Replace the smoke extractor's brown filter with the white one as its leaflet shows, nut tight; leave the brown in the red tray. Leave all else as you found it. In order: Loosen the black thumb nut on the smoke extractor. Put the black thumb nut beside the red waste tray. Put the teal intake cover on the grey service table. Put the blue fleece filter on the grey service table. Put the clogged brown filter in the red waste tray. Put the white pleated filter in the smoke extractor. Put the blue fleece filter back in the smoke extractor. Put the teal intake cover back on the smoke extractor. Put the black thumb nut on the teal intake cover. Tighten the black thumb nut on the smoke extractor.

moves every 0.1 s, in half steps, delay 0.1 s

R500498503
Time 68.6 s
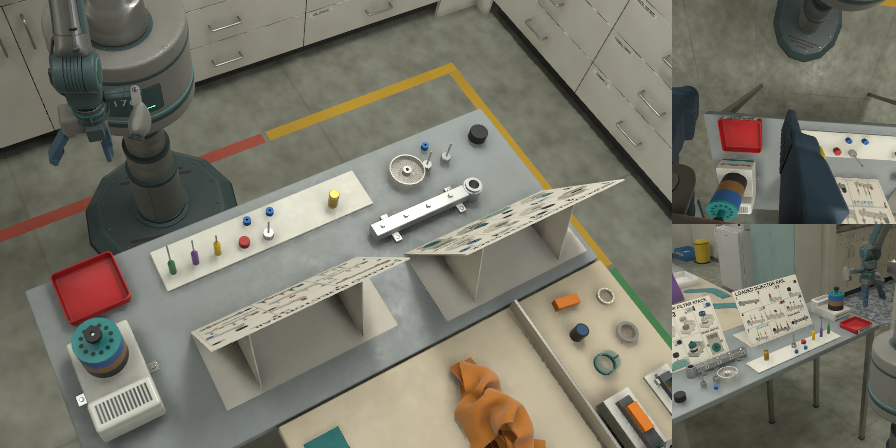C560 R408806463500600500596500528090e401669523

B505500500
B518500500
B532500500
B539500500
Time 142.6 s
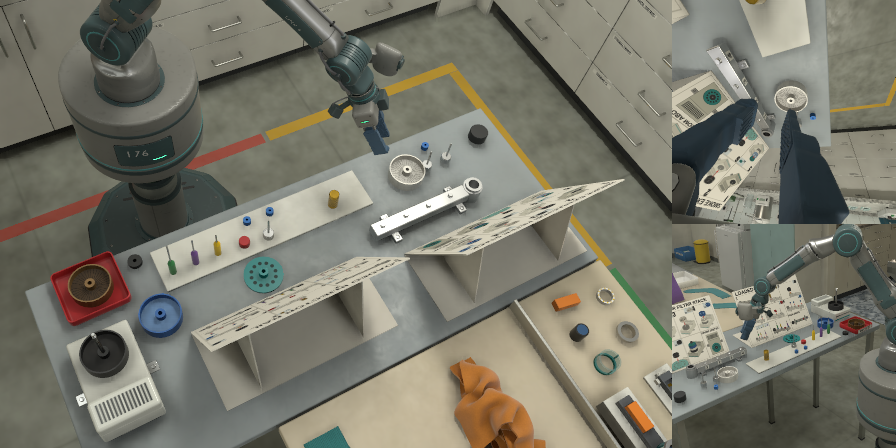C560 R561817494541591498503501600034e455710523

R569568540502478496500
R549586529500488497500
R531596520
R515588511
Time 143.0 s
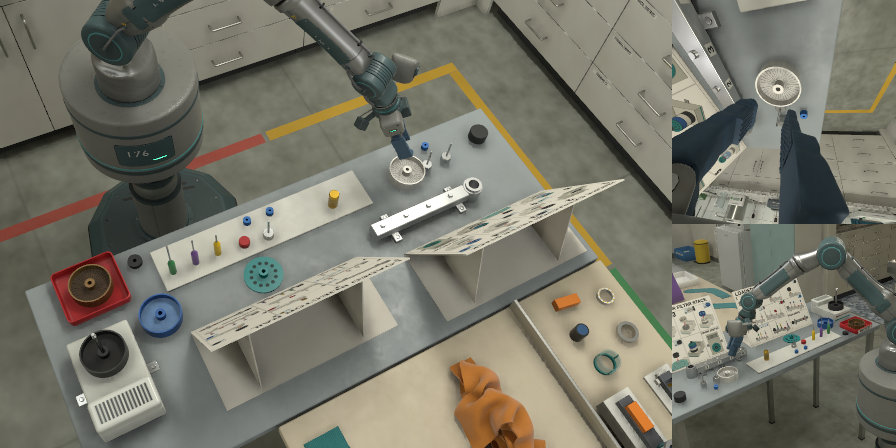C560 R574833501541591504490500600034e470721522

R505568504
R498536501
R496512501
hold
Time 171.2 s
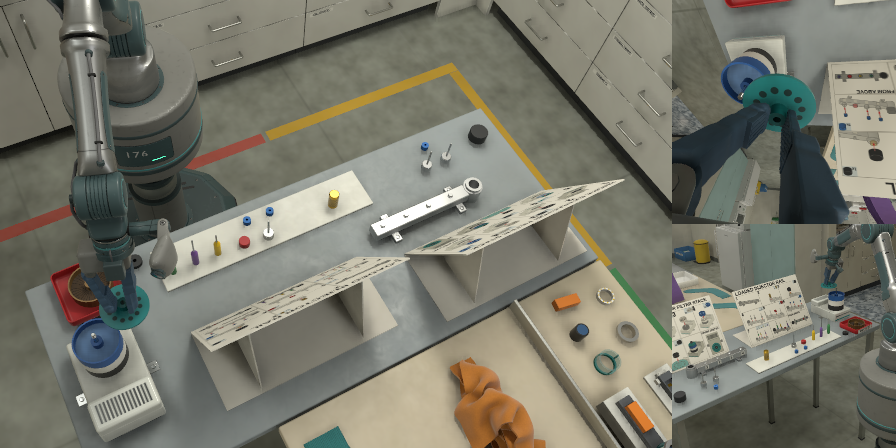C560 R430804375507593464599498514019e412711486

R444522461500510503500
R468542479498506501500
R488548494
R500530503
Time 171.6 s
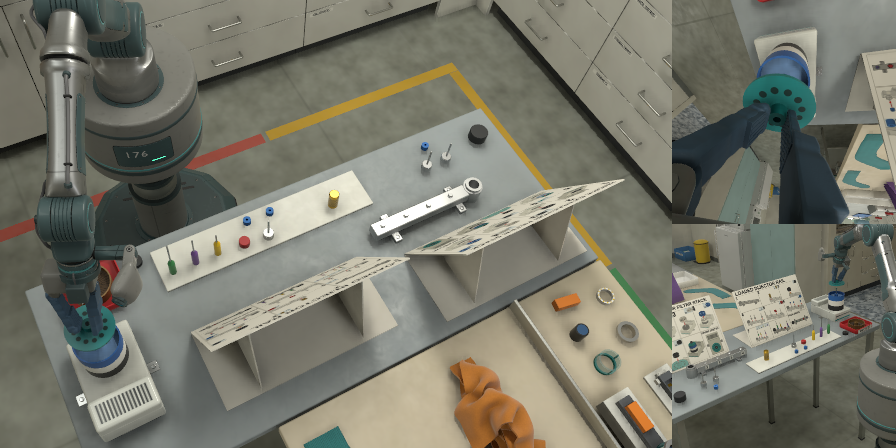C560 R418807366503593464600500507019e408716479

R503508505
hold
hold
hold
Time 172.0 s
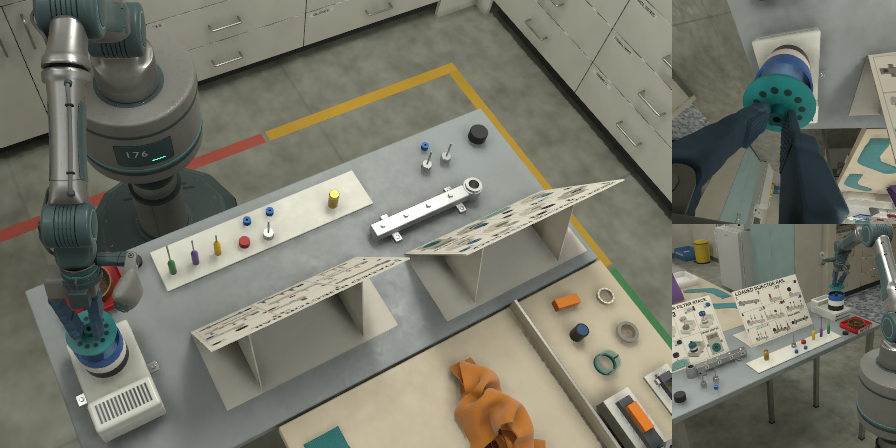C560 R418812366503593463600500507019e408717478

hold
R502498503
hold
R502496503
R502496503
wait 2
R501498502
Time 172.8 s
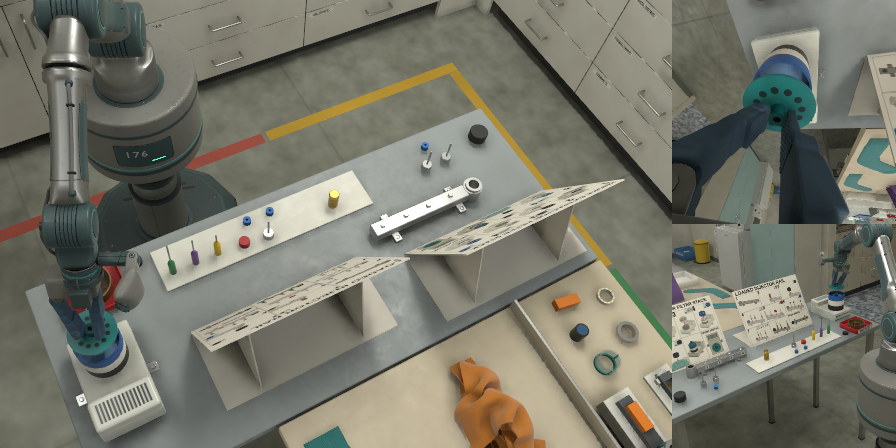C560 R418812366503593463600500507019e408717478

R501500502
R501504502
R500508503
R500510503
R500512503
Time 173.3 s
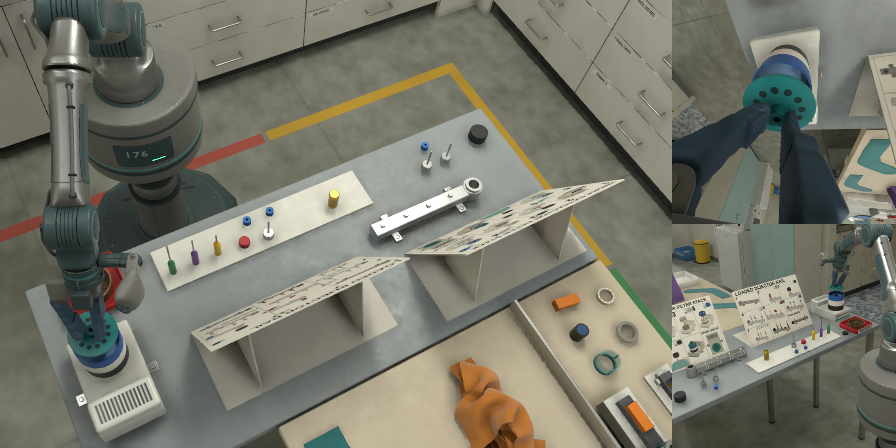C560 R418813366503593463600500507019e408717477

hold
hold
hold
hold
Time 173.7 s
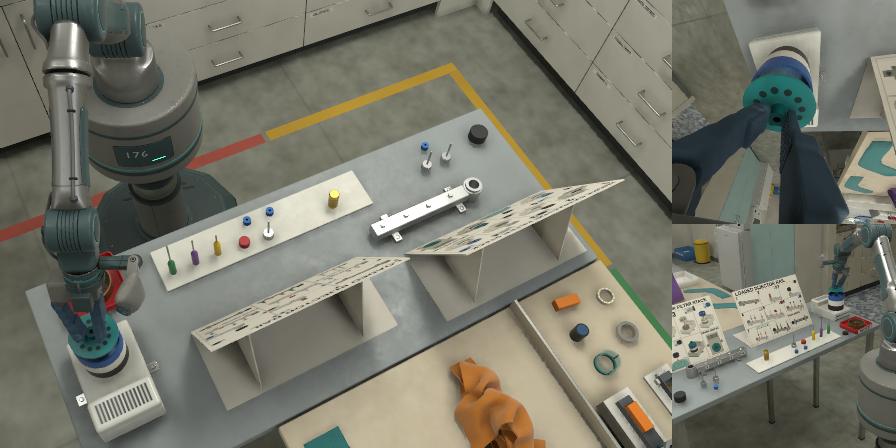C560 R418815366503593463600500507019e408718477

R502516503
R502532503
R501532502
R501524502
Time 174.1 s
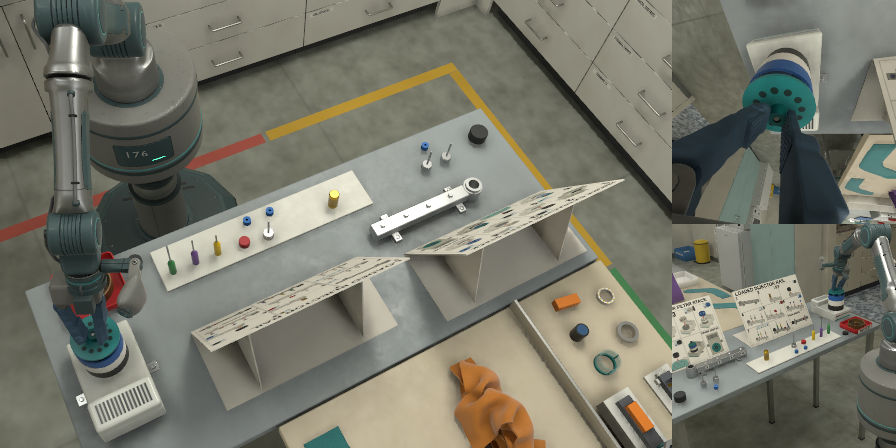C560 R418820366502593463600500507019e408719476

R501508504
R501500504
hold
hold
R502500503500500500515
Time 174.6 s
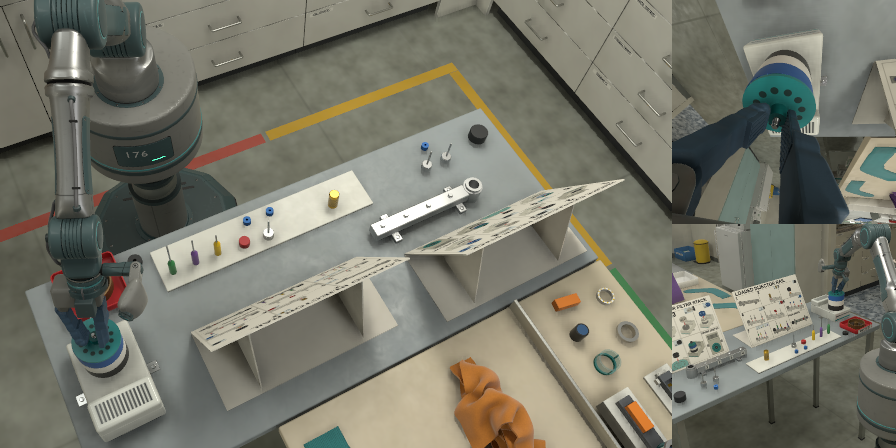C560 R418822366503593463600500507019e408720475

hold
hold
R500498503
R501496502
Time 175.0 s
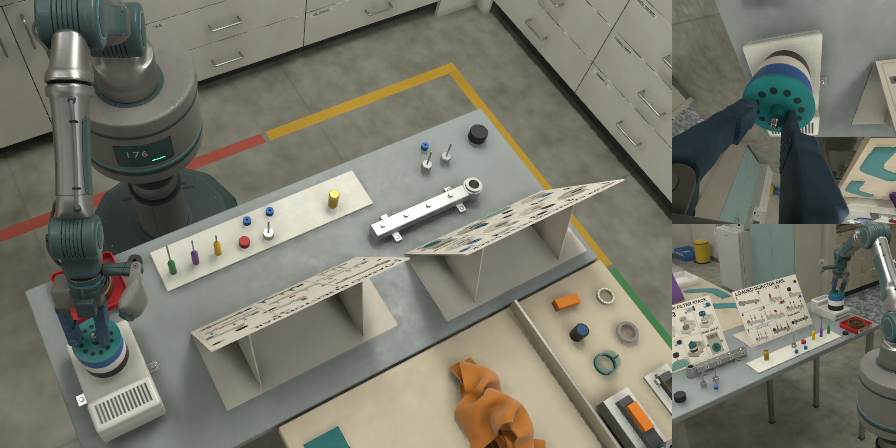C560 R418822366503593463600500507034e408720475

R505494504
R507494503
R504494502
hold
hold
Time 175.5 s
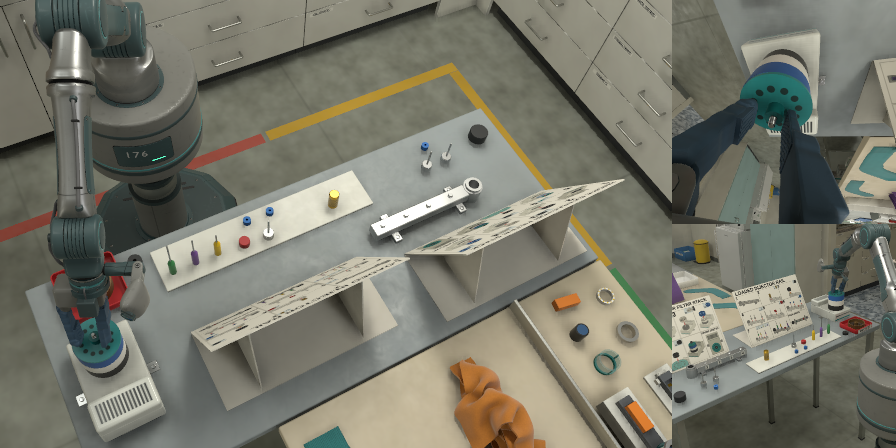C560 R419821366503593463600500507034e409720475

R500466503500500500509
R500436507
R502424528503506498500
R506436550509514496500
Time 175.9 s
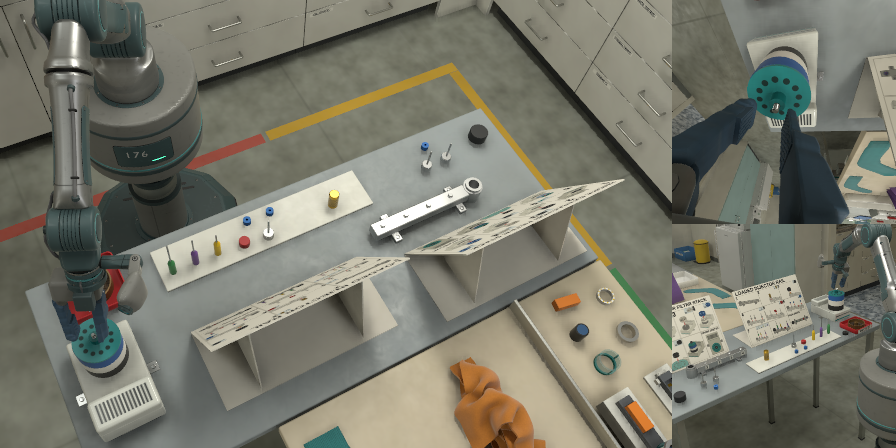C560 R419813367503593463600499506041e409717477

R508474575514522495500
R509514594520528493500
R509532604520530491500
R509534604520530491500
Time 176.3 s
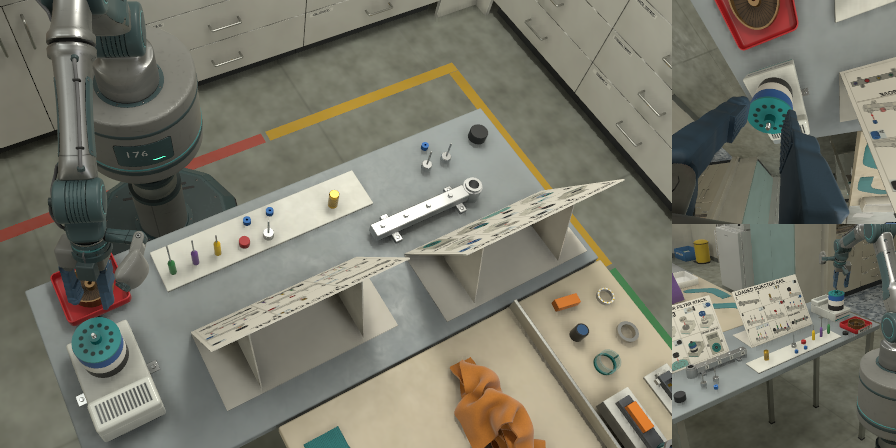C560 R420810383502596473599495488043e409711486

R508534606521530495500
R509538604522530497500
R508544599522532500500
R508554595522534500500
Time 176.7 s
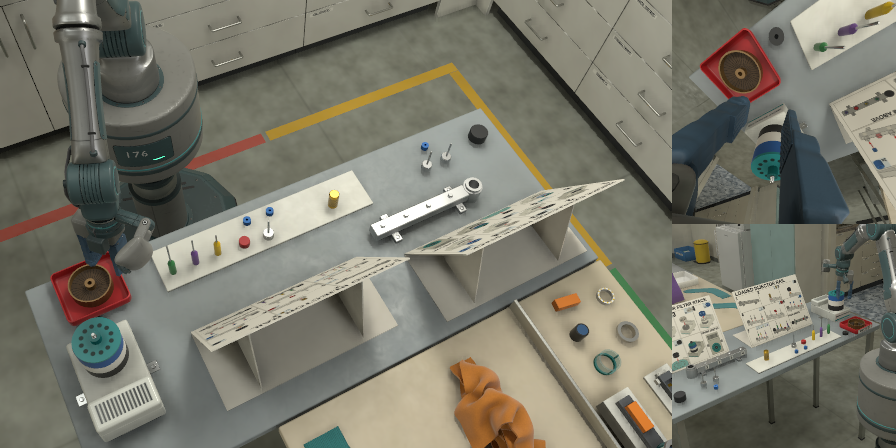C560 R422818405501599487594494466043e409706494

R507566583519530499500
R507576569516522499500
R504588551510512500500
R502592535
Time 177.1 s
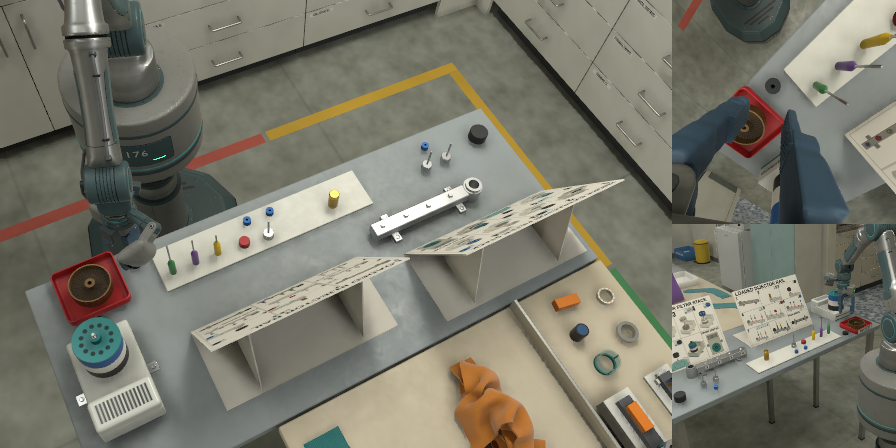C560 R424834421500600499585500447043e411707493

R502580520
R500558510
R501530504
R500508503
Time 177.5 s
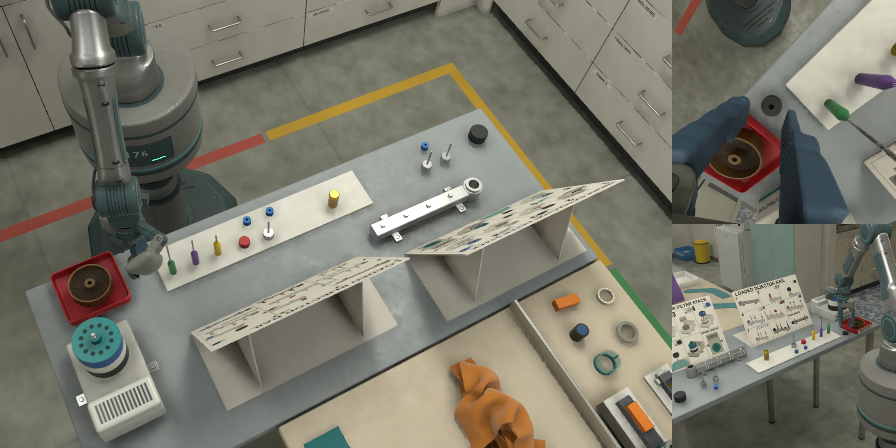C560 R424850425500600500585500447043e413712485

hold
hold
hold
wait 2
R500516503
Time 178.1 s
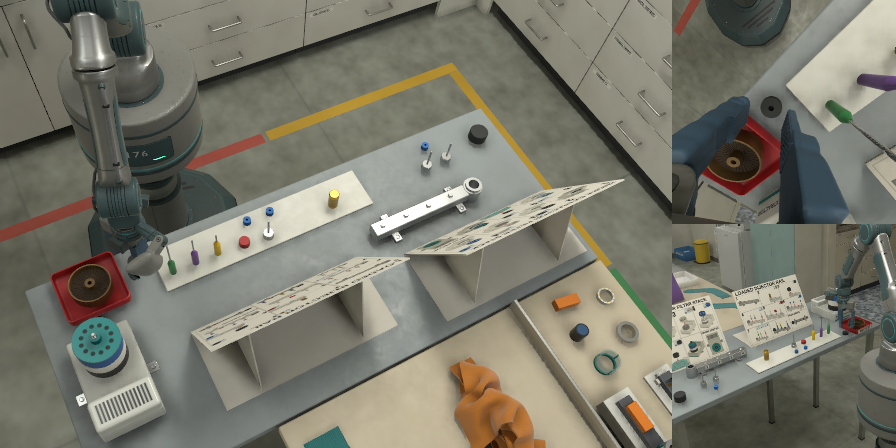C560 R424850425500600500585500447043e413712484

R498532504
R498540504
R498536504
R496528505
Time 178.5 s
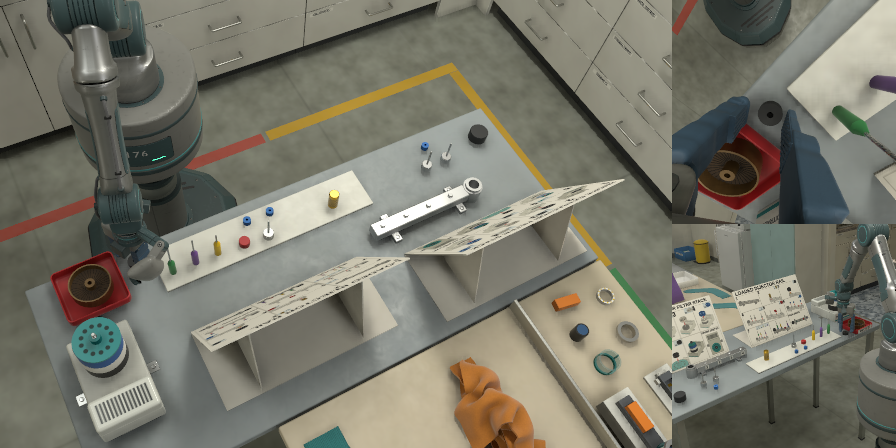C560 R424857425500600500585500447043e414715480

R496518505
R496508505
hold
hold
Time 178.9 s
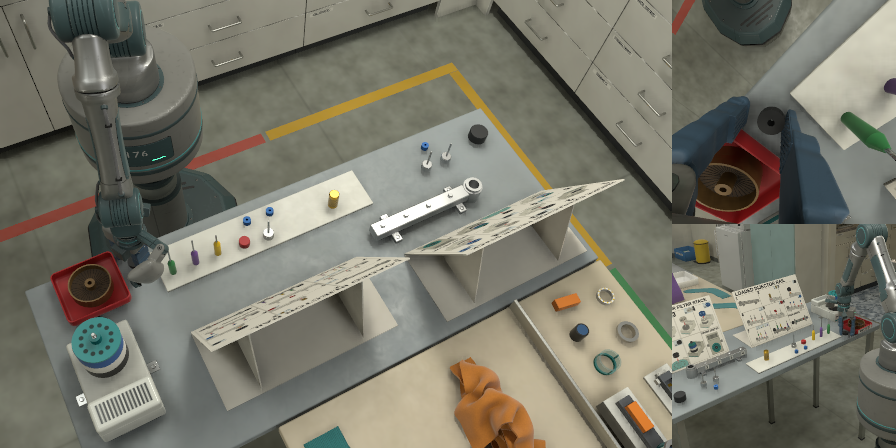C560 R423861425500600500585500447043e414718478

R500498503500500500460
R500498503500500500460
R500498503500500500460
hold
R500498500500500500471
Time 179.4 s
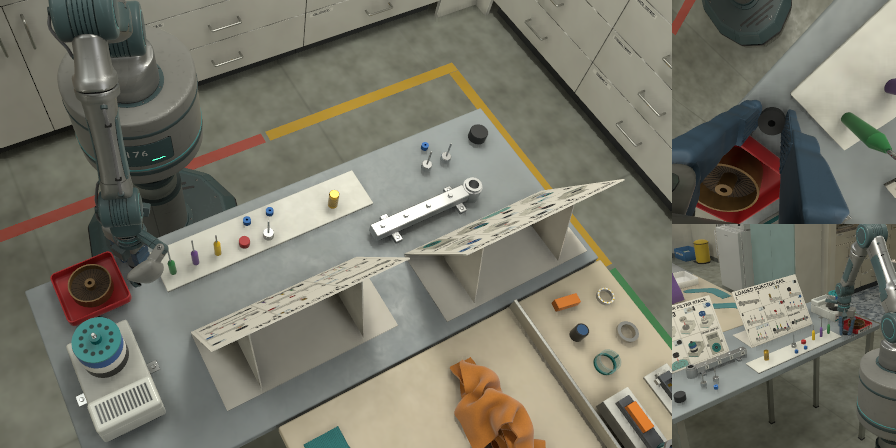C560 R423861426500600500585500447029e414718478

hold
hold
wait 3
R500466503
R500430503
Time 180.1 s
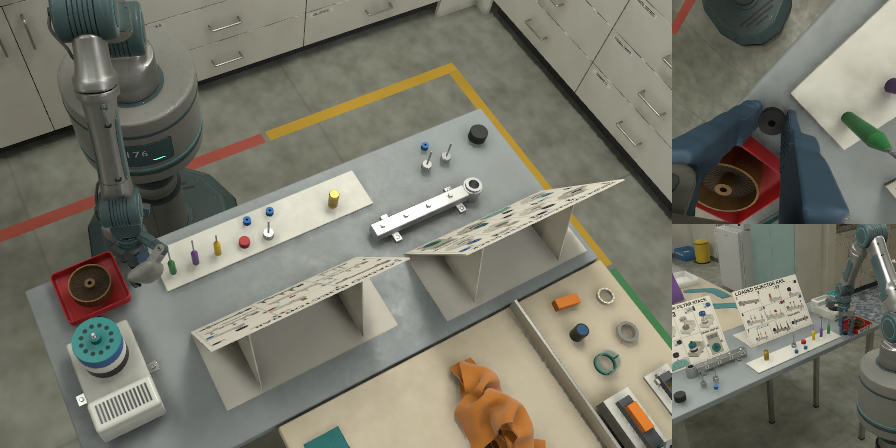C560 R423861425500600500585500447028e414718478

R500402503
R499394498500498500500
R497394492500486500500
R495402489500468500500
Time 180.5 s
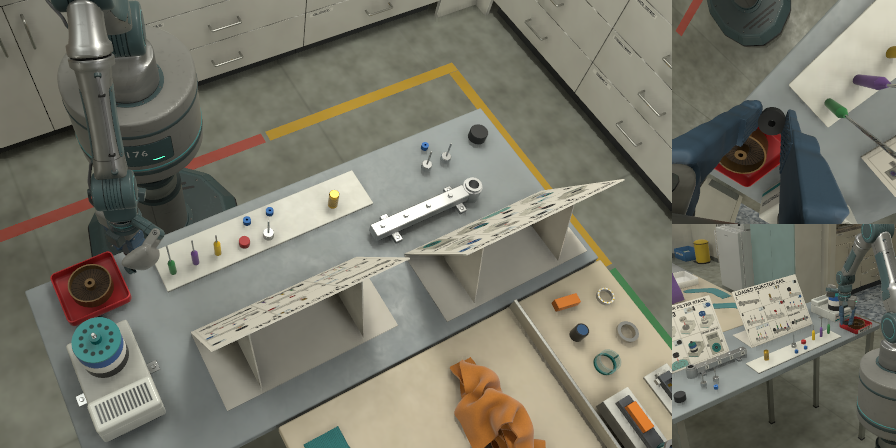C560 R423843425500600499585500447028e412709489

R491420484503438500500
R489436481503410500500
R487454475500398500500
R487464470500396500500
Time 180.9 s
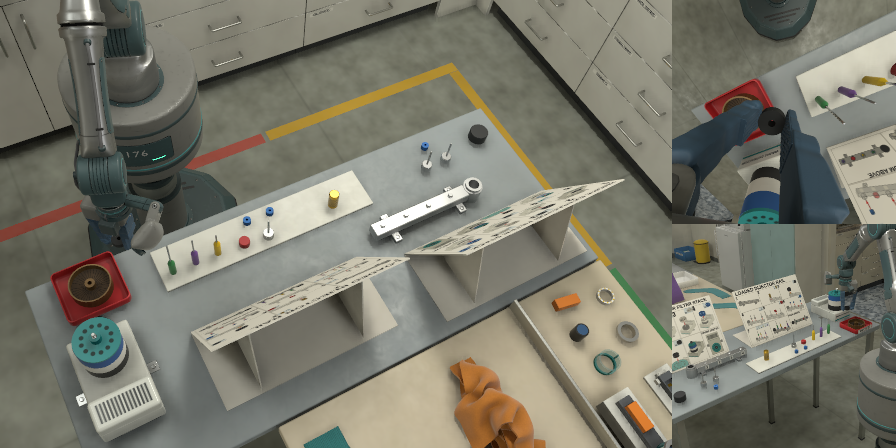C560 R421825422500600500599500488028e409704497

R486470463500396500500
R486470456500396500500
R486468449500396500500
R487468443500396500500
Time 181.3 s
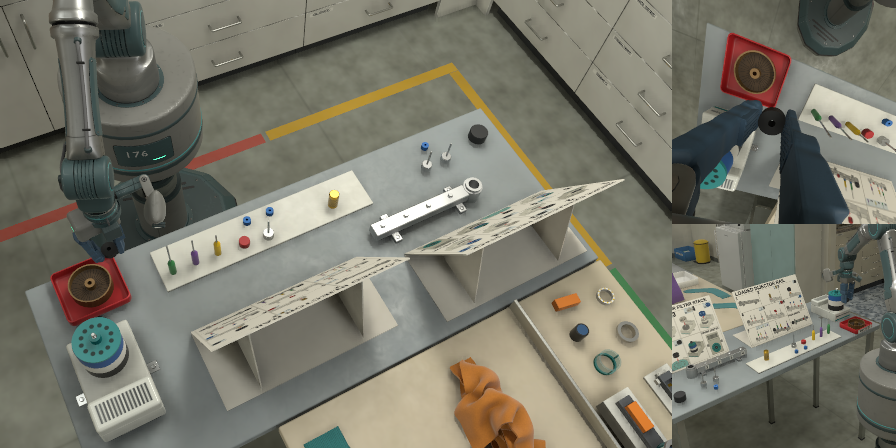C560 R418818413500600500579500562028e408705495

R488470440500396500500
R489472439498396501500
R491472438498396501500
R491472435498396501500
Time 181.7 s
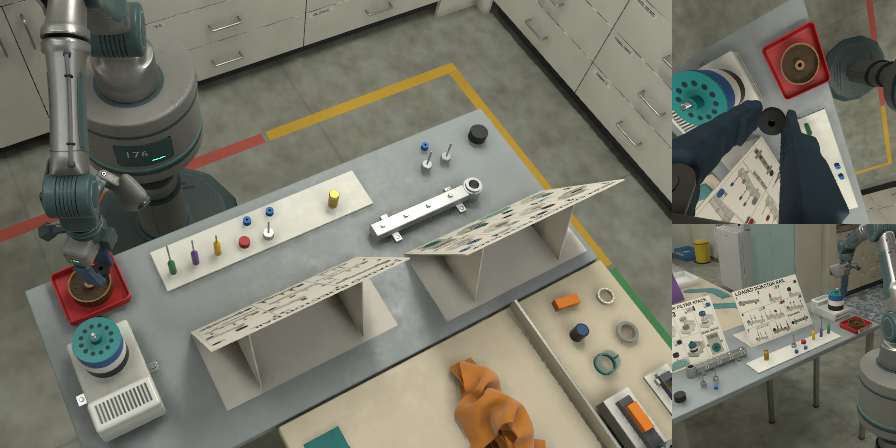C560 R415812400501600500512500599028e407710487

R490472429498398501500
R490472426498398501500
R491472421498396501500
R492476422498398501500
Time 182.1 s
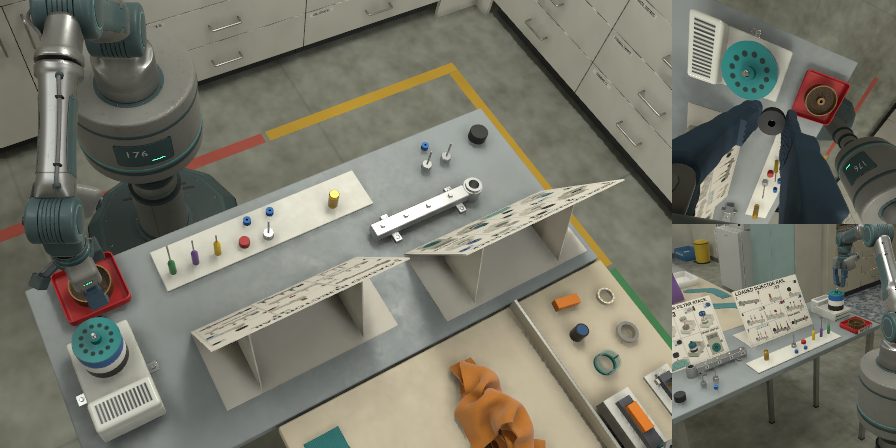C560 R413806385501600501439500580028e407718476

R495492433498412501500
R496510449497430500500
R498534470497460500500
R498548487498486501500
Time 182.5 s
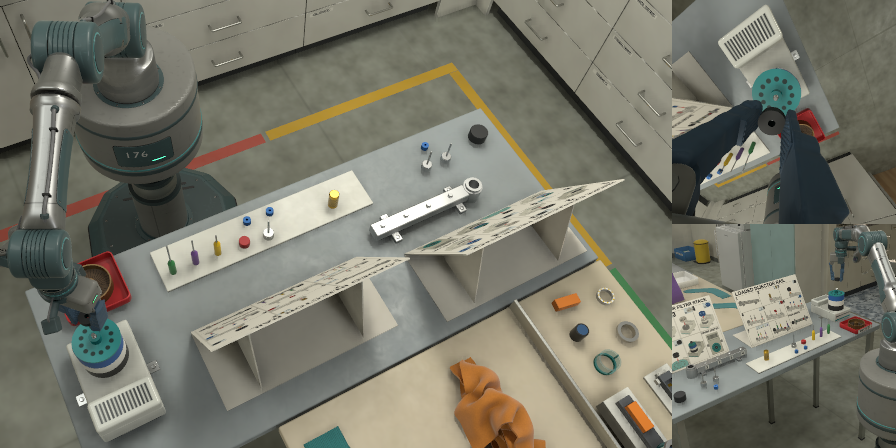C560 R412805370500600501403500526028e406731464

R500544497498498501500
R501528502
R502510503
hold
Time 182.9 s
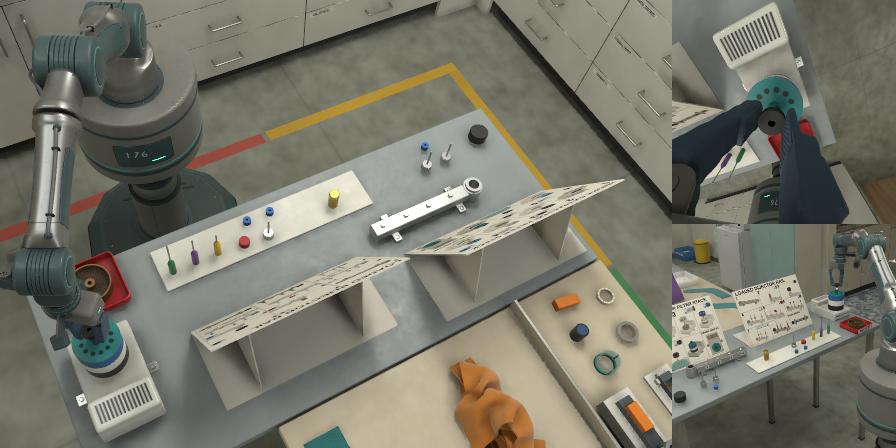C560 R412814367500600501402500519028e406735461

hold
hold
R502500503
R502502503
R502506503
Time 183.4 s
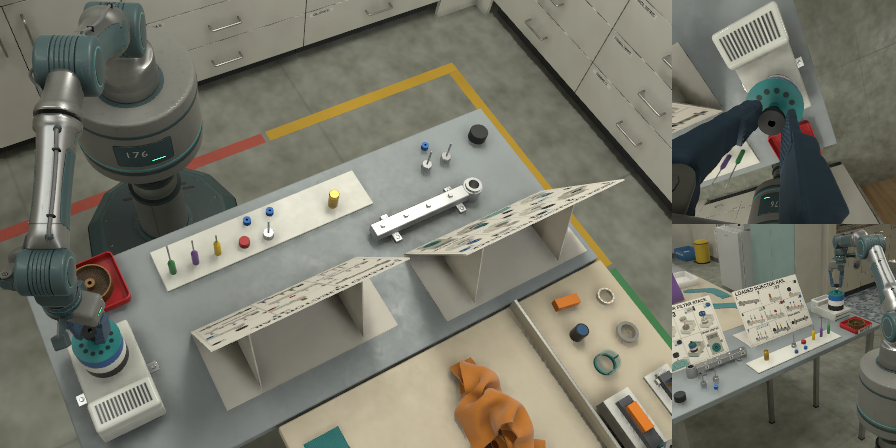C560 R412815368500600500402500520028e406735461

R502506503
R501508504
R501508504
R501508502
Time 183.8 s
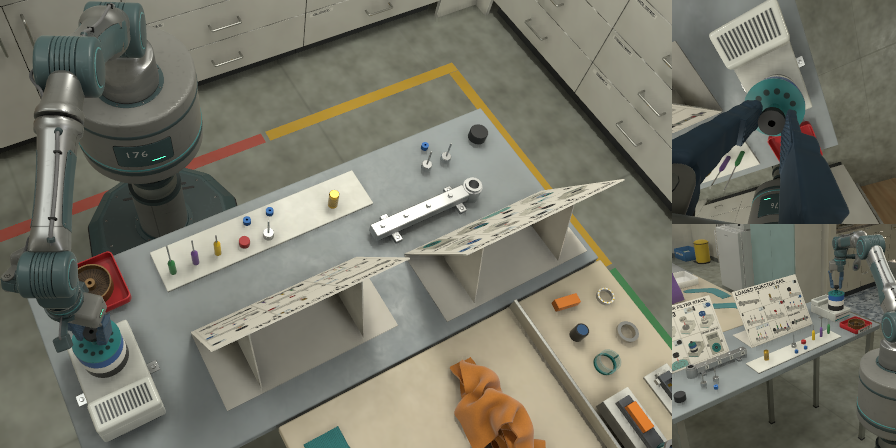C560 R412817368500600501402500520028e407735461

R501506502
hold
hold
R502502510500548500500
R505502518500596500500
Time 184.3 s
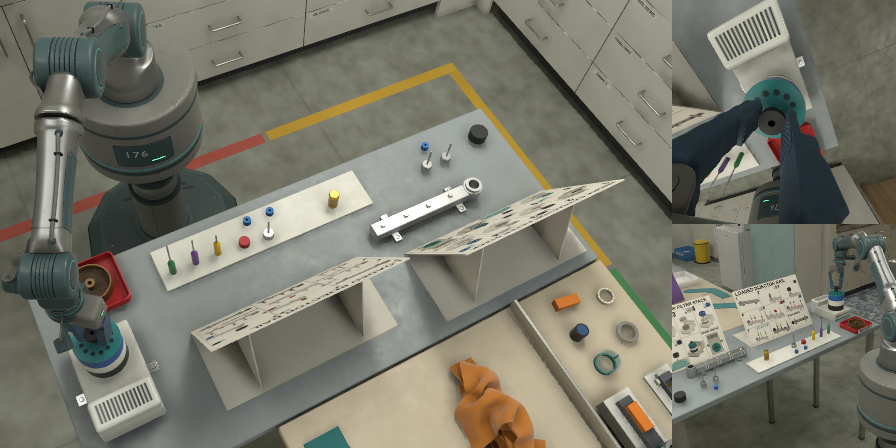C560 R412818368500600500402500520028e407735461

R508502519500614500500
R511502516500614500500
R515502514500614500500
R517502510500616497500
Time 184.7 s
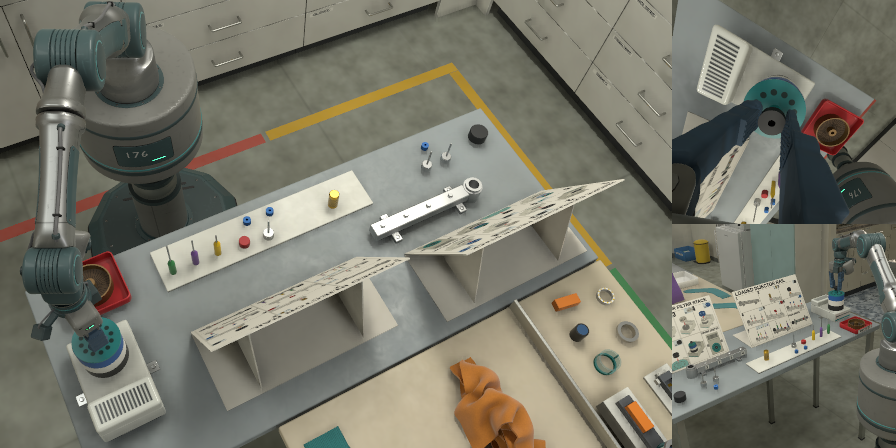C560 R413818370500600500443500582028e407733463

R517502507500616497500
R517502503499614498500
R517502500499614498500
R517502496499616498500
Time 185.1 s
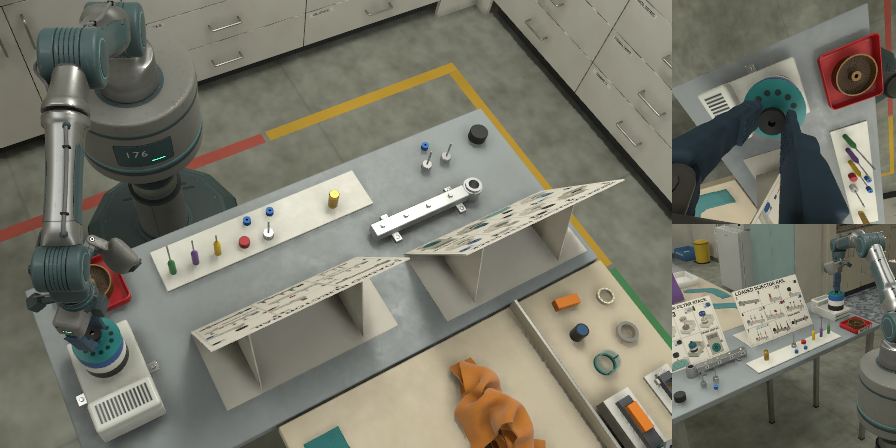C560 R416818371499600500525500597028e409732463

R514502492499616498500
R513502491499616498500
R509502489499614498500
R505502487497614500500
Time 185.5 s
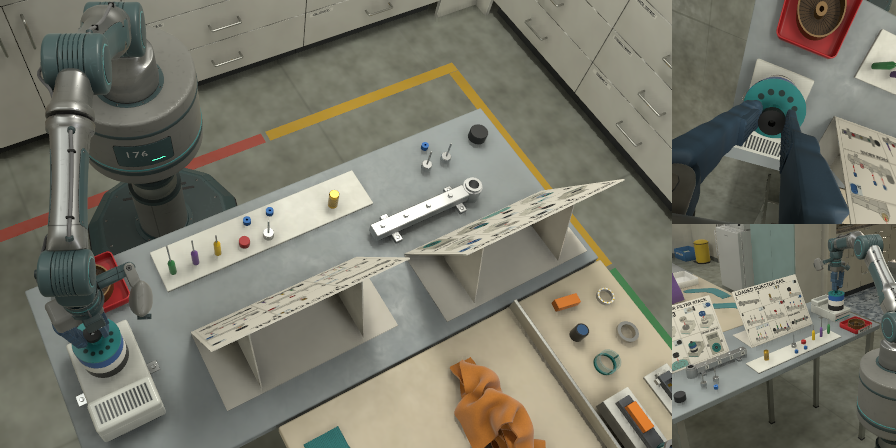C560 R418818369500600501590500544028e410735461

R502502486497616500500
R498502487497616500500
R494502487498614501500
R492502489498614501500
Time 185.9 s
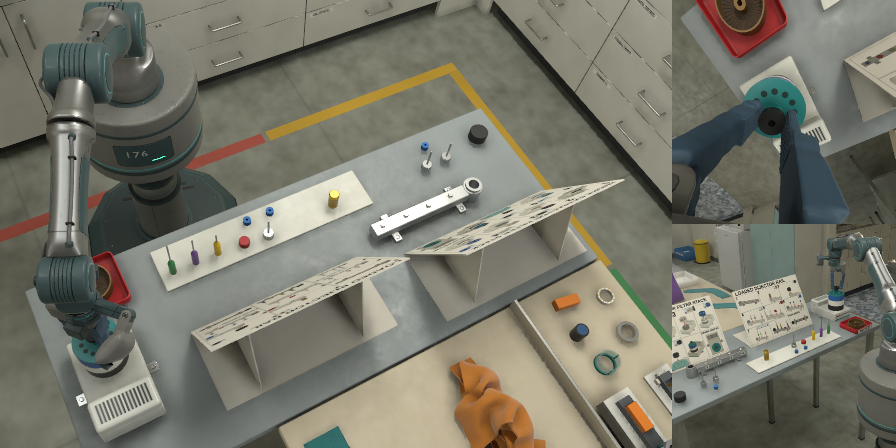C560 R419818366500600501592500460028e410738459

R489502491498616501500
R487502495498616501500
R484502499498616501500
R484502501500616500500
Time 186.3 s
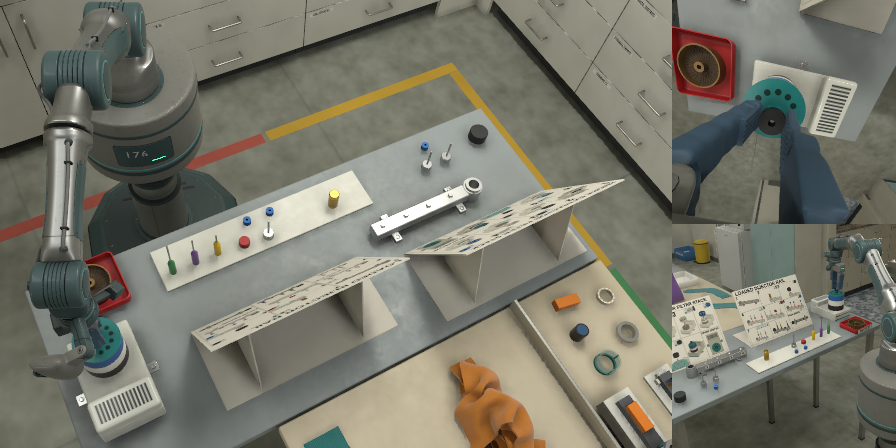C560 R417818364500600500530500405028e409740458

R483502504500616500500
R484502509501616502500
R486502512501614502500
R488502514500606500500
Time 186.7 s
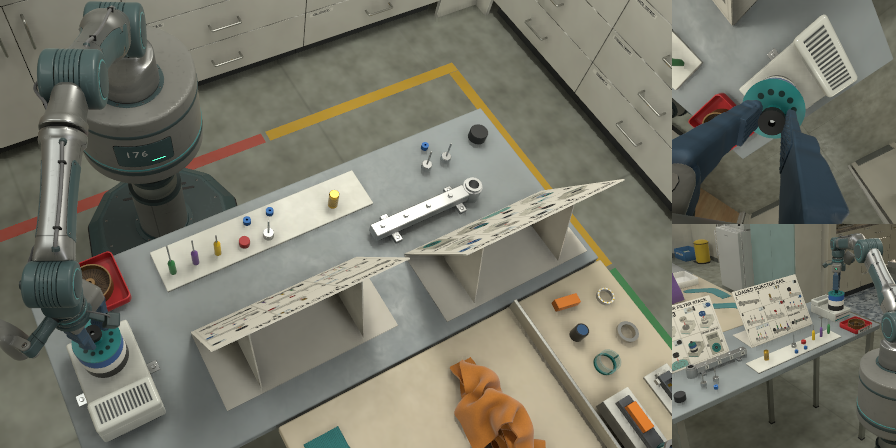C560 R414818364500600500447500415028e407739458

R494502512501568502500
R496502508501526502500
hold
hold
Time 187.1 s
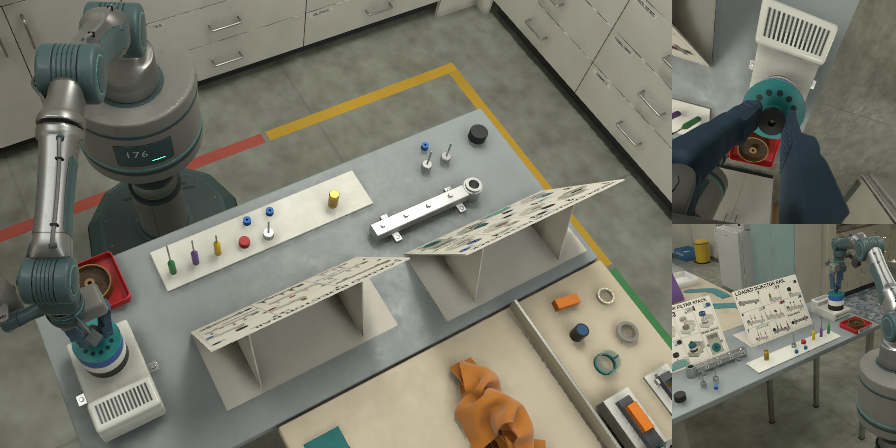C560 R412818365500600500412500452028e407737459

R499502506500500500515
hold
hold
hold
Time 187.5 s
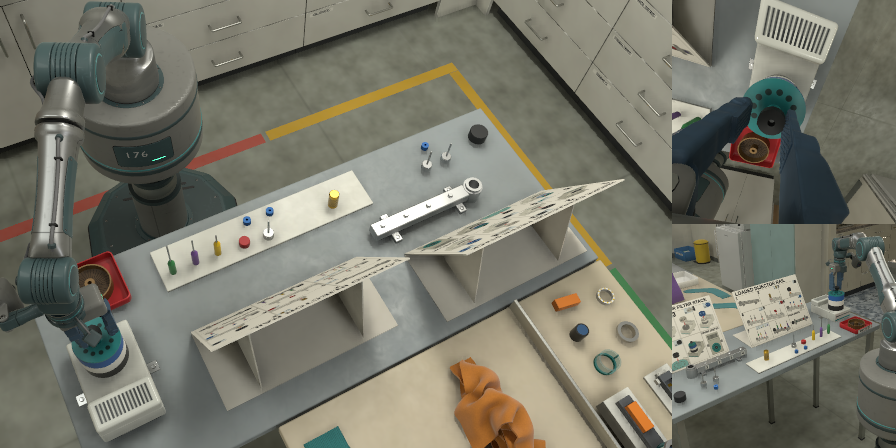C560 R412819365500600500412500452043e407737459

R501496502501492502500
R500496493501450502500
R504496485500406500500
R510498486500384500500
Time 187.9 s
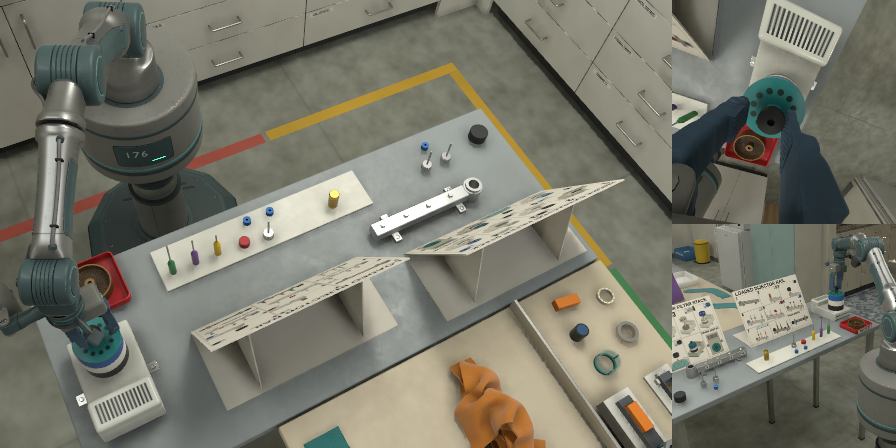C560 R412818365500600500421500439043e407739458

R519498492500380500500
R522496500500380500500
R524496503497380500500
R523496508497382500500
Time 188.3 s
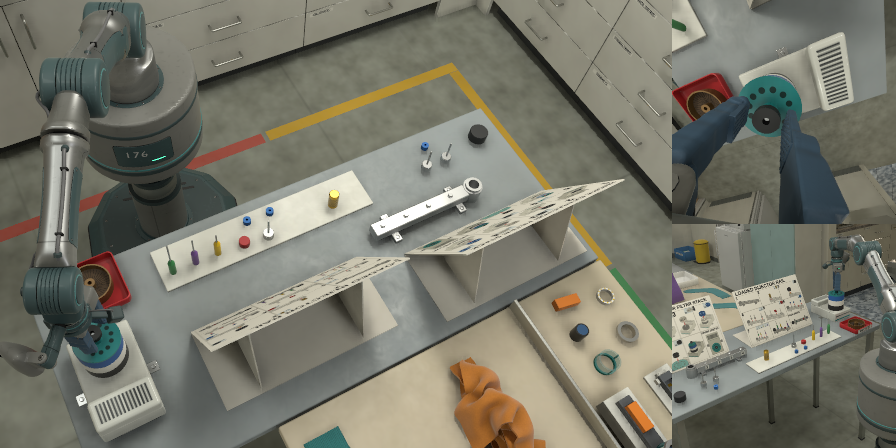C560 R415818362500600501497501400043e408743456

R521496512500382500500
R517498517500380500500
R514498520499380498500
R509496523499382498500
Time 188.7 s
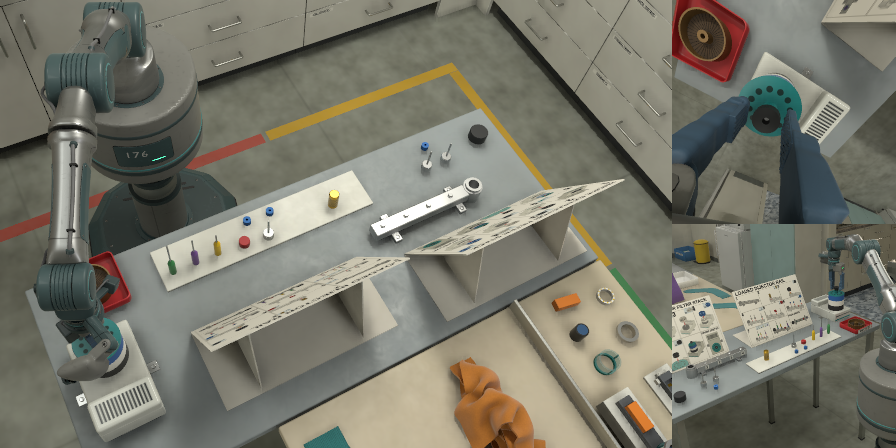C560 R419818364499600500576501435043e410740458

R506496525500382500500
R503498525500380500500
R497498524500380500500
R490496521500382500500
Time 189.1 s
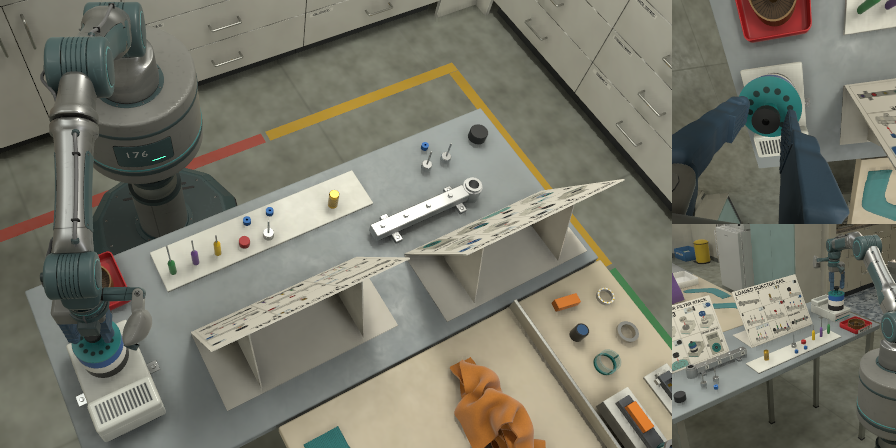C560 R421818368500600499598500519043e411735462

R487496519501382502500
R483496517501380502500
R480498514503380500500
R479498508503382500500
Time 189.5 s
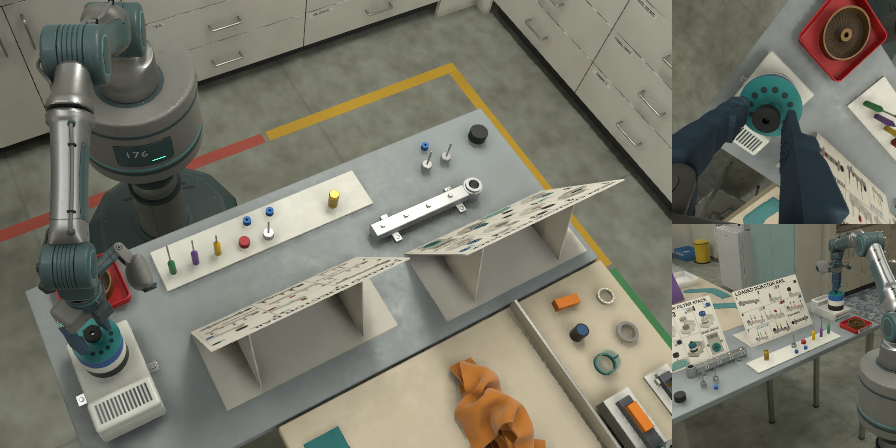C560 R418818372500600499547501588043e409731464

R480498502500382500500
R479498498500380500500
R481496494500380500500
R489498488500382503500
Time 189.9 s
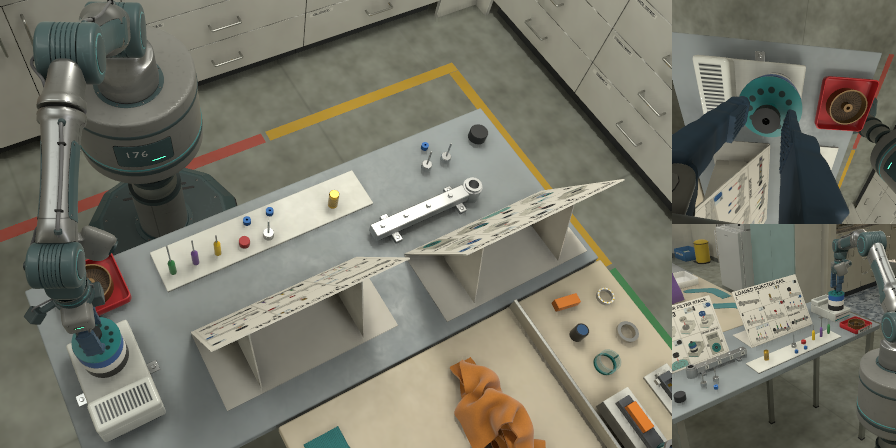C560 R413818372501600500460500592043e407731464

R496498483500390503460
R500498490498430501460
R502498499500474500460
R501496504500496500470
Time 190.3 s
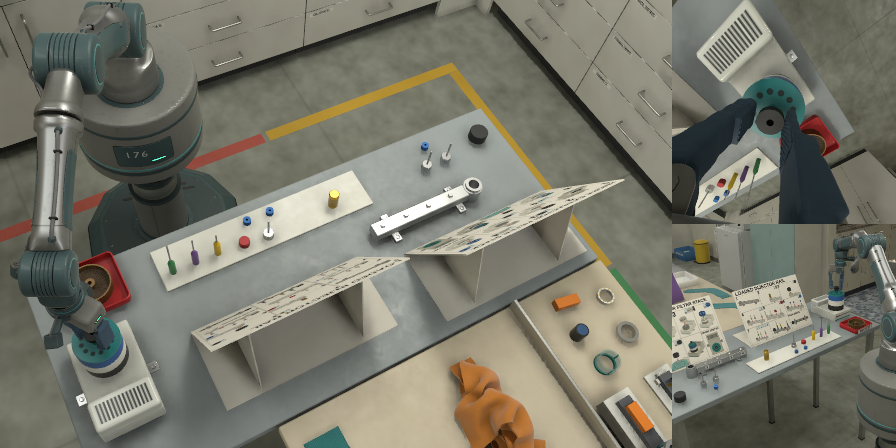C560 R412818369500600500409500541030e406734462

R499496506500510500500
R504496509498552501500
R508498514498596501500
R512498514500616500500
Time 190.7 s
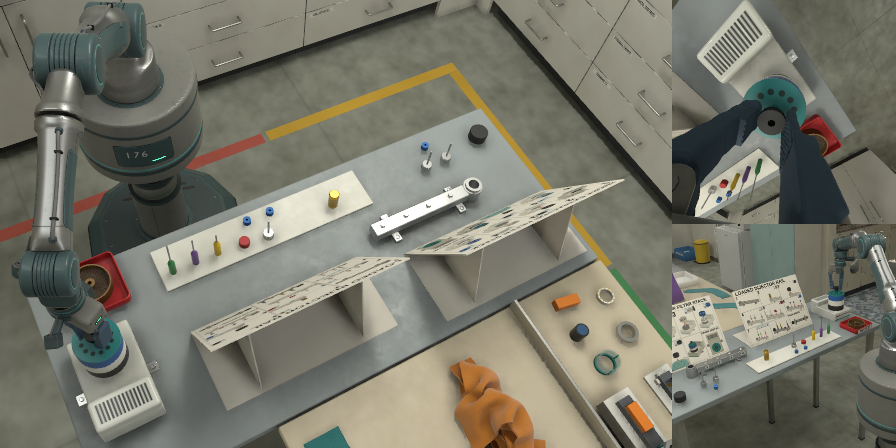C560 R412818369500600500415500553029e407733462

R514498512502620499500
R516498509500620497500
R516498506500620497500
R517498503499620498500
